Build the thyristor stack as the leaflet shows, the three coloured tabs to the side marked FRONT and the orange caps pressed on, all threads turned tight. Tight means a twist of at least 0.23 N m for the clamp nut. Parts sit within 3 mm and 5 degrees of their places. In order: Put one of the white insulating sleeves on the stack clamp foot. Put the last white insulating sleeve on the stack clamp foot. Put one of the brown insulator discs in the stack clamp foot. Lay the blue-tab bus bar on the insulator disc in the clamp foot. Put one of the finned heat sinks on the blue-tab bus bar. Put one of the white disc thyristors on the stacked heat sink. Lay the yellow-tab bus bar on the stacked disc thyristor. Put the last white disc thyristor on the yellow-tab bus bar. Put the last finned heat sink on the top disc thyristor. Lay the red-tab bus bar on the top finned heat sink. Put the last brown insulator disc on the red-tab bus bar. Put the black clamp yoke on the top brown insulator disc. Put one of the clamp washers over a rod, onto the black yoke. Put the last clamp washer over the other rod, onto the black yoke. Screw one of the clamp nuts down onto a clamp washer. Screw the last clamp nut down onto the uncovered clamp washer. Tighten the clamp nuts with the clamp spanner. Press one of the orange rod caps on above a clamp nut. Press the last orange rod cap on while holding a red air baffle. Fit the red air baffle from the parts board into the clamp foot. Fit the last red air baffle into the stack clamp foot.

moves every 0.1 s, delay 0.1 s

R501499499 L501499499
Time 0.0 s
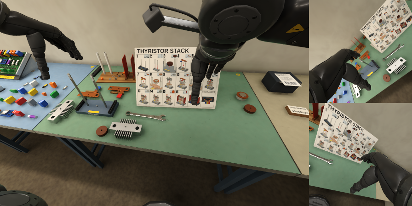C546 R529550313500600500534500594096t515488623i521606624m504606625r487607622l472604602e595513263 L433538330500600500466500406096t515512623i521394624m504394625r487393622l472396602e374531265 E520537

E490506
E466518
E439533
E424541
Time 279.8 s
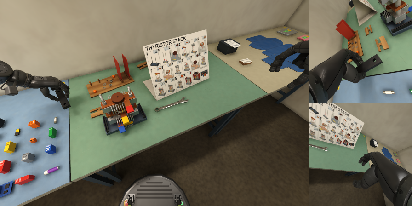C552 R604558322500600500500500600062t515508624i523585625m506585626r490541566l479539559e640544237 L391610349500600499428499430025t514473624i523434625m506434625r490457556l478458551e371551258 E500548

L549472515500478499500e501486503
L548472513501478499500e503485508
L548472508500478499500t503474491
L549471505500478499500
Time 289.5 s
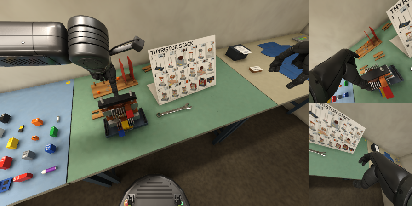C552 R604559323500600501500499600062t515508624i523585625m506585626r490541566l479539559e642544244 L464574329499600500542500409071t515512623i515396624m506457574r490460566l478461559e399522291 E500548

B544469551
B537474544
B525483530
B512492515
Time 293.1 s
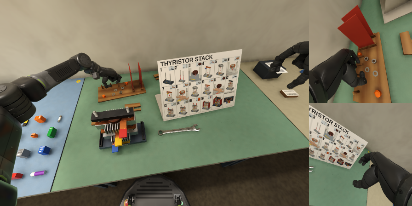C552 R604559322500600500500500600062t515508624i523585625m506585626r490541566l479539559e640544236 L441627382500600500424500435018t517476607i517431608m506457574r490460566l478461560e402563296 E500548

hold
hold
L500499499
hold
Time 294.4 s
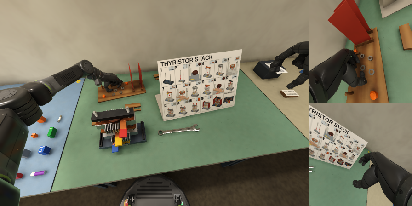C552 R604559322500600500500500600062t515508624i523585625m506585626r490541566l479539559e640544236 L441636382501600500423500436018t517476607i517431607m506457574r490460566l478461560e405567296 E500548

L499506499
L499503499
hold
Li499499501
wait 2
L498500500
Lt500495500i500504501
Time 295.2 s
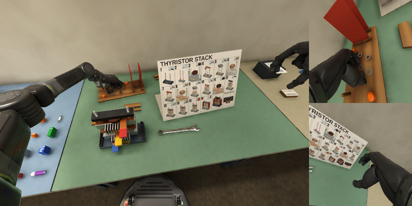C552 R604559322500600500500500600062t515508624i523585625m506585626r490541566l479539559e640545237 L441637382501600501423501436017t517476606i517431607m506457574r490460566l478461560e405568296 E500548

hold
Li500505500
Lt501497500i501505500
Li501505500
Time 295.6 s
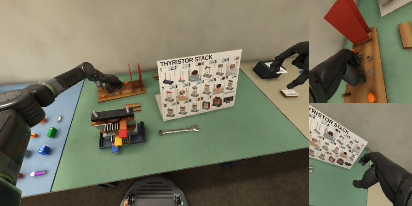C552 R604559322500600500500500600062t515508624i523585625m506585626r490541566l479539559e640544237 L441637382501600500423501436010t517471606i518435608m506457574r490460566l478461560e405568296 E500548

Li500505500
Lt500498500i500505500
Lt500497500i500505500
Lt499500500i500501500
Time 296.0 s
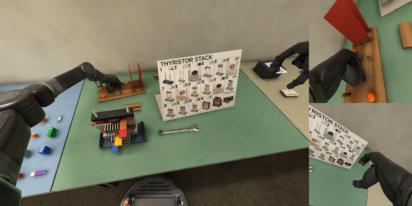C552 R604559322500600500500500600062t515508624i523585625m506585626r490541566l479539559e640544237 L441637382501600500423501436007t518470607i518439608m506457574r490460566l478461560e405568296 E500548

Lt500498498i500502498m500500499r500500499l501500499
Lt500497498i500503498m500500497r500500497l501500497
hold
Lt501496498i501505498m500500497r500500497
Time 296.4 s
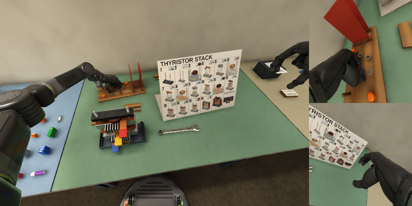C552 R604559322500600500500500600062t515508624i523585625m506585626r490541566l479539559e640545237 L441637382501600500423501436006t518469607i518439608m506457572r490460564l479461558e405568296 E500548

Lt500497498m500500497r500500497l500500498
L498497500m500500497r500500497l500500498
L498490500
L499481500m500500497r500500497l500499498
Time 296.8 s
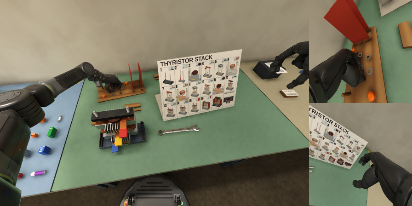C552 R604559322500600500500500600062t515508624i523585625m506585626r490541566l479539559e640544236 L441636382500600500423501436006t518469607i518439608m506457569r490460561l479460555e404567296 E500548

L500474499t500498499i501504499m500500497r500499498l500499498
L500474498m500499498
L499479498m500499500r500498500
L499487499i500504498l500500501
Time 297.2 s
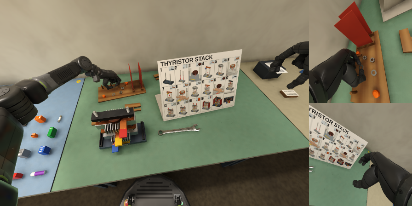C552 R604559322500600500500500600062t515508624i523585625m506585626r490541566l479539559e640544236 L441628382500600500423501436007t518469607i519439608m506456566r490459559l478459554e402563295 E500548

Lm500500501
hold
hold
hold
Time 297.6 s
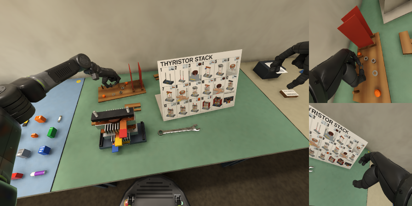C552 R604559322500600500500500600062t515508624i523585625m506585626r490541566l479539559e640544236 L441626382500600500423501436007t518469607i518439608m506456567r490458560l478459555e402562295 E500548

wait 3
L501493490500501500500
L503486480500503500500e481488489
L504477466500506500500e471482481
L505472457500509500500e468481476
L506468451500510500500e468482473
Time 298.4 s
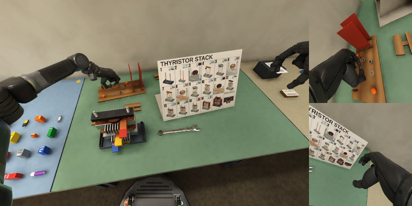C552 R604559322500600500500500600062t515508624i523585625m506585626r490541566l479539559e640544236 L442622376500600500421500439007t518469607i518439608m506456567r490458560l478459555e395559291 E500548

L507467449500510500500e471483473
L508467449499510500500m500500501r500500501e474484472
L507467449499510500500r499500500e477486473
L507466448499510499500t500497498i501505498m500500499l501500499e478487471
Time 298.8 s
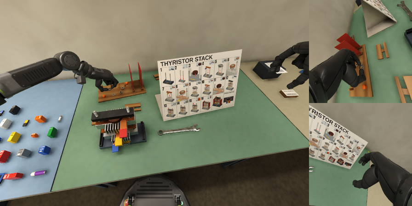C552 R604559322500600500500500600062t515508624i523585625m506585626r490541566l479539559e640544237 L445610358500600501414500449006t518469607i518440608m506456567r490458560l478459555e384552281 E500548

L507466448499510499500t500496498r500500498e482488474
L508466448499511500500m500500498l500500498
L508466448499511500500m500499498r500499498
L507466449499510500500l500499499
